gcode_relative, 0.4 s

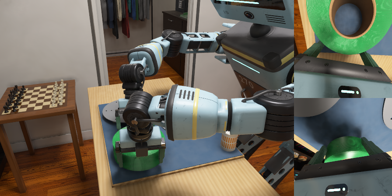R 637 62 44, 4 34 -94, -99 12 0, 110. L 658 217 47, -3 -20 -98, -99 14 0, 110. Base. Camera 770 747 543, -22 -86 -46, -97 26 -2

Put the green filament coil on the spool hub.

T1 G91 G1 X0.2 Y4.7 Z-0.3
T2 G91 G1 X-1.1 Y-4.7 Z-0.4
